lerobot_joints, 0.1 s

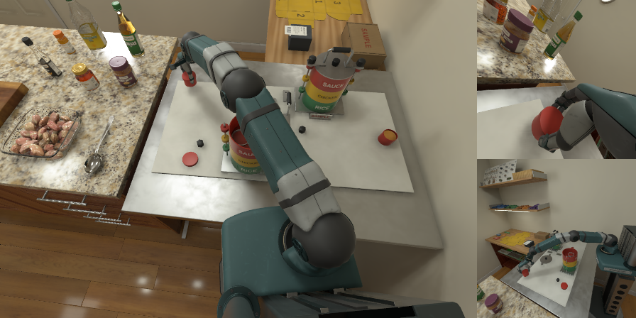R joints -23 70 42 31 0, 779 325 93, 0 0 -100, 92 39 0, 53, tips 15 11 124, 24 79 126, 7 79 125. Torso joints 712. Base. Head -4 62. Camera 4 169 764, 46 -3 -88, -7 -100 0
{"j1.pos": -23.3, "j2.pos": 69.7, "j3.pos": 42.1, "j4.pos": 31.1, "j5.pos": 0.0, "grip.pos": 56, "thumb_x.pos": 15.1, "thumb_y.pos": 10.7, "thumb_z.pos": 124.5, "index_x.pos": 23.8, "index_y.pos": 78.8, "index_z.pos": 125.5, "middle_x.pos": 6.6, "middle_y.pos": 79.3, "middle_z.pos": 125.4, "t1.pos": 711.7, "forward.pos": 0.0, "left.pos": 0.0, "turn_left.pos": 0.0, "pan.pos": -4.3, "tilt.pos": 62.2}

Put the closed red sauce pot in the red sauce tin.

{"j1.pos": -23.2, "j2.pos": 69.0, "j3.pos": 42.1, "j4.pos": 31.7, "j5.pos": 0.0, "grip.pos": 40, "thumb_x.pos": 16.2, "thumb_y.pos": 23.0, "thumb_z.pos": 123.5, "index_x.pos": 23.6, "index_y.pos": 73.0, "index_z.pos": 125.2, "middle_x.pos": 6.5, "middle_y.pos": 72.3, "middle_z.pos": 124.1, "t1.pos": 711.7, "forward.pos": 0.0, "left.pos": 0.0, "turn_left.pos": 0.0, "pan.pos": -4.2, "tilt.pos": 62.2}
